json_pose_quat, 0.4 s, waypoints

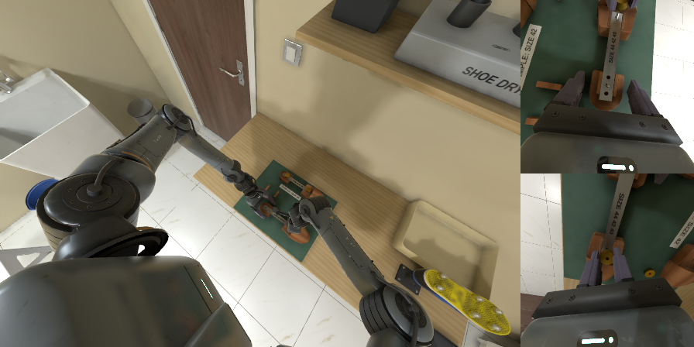R 383 44 75, 0 0 -100, 80 61 0, 24. L 353 173 35, 15 -66 -73, -98 -22 0, 78. Base. Camera 198 46 903, 26 32 -91, 77 -64 0
{"right": {"position": [0.383, 0.044, 0.075], "rotation": [0.000, 0.444, 0.896, 0.000], "gripper": 0.024}, "left": {"position": [0.353, 0.173, 0.035], "rotation": [0.230, 0.727, -0.581, 0.284], "gripper": 0.078}, "base": [0.000, 0.000, 0.000]}

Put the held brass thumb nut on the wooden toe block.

{"right": {"position": [0.383, 0.044, 0.071], "rotation": [-0.001, 0.451, 0.893, 0.001], "gripper": 0.000}, "left": {"rotation": [0.229, 0.727, -0.581, 0.284], "gripper": 0.079}, "base": [0.000, 0.000, 0.001]}
